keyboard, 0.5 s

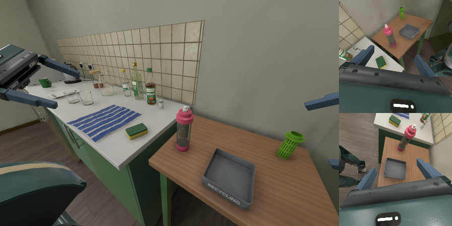R 283 128 165, -55 65 53, 30 -44 85, 110. L -278 85 295, 84 49 25, 4 40 -91, 110. Base. Head 28 29. Camera 483, 0 49 87, 100 0 0

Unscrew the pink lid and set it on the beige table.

B 9 21 11.3
